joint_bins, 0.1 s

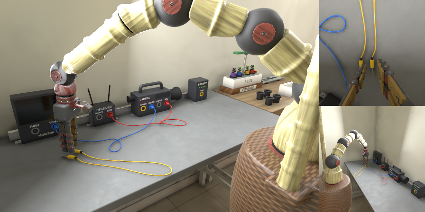R joints -45 52 11 62 0 51 0, 581 548 66, 4 3 -100, -70 71 0, 31. Torso joints 286. Base. Camera -187 670 529, 76 -52 -39, -55 -83 2

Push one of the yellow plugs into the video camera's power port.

128 129 129 128 128 125 128 59 128 128 128 128
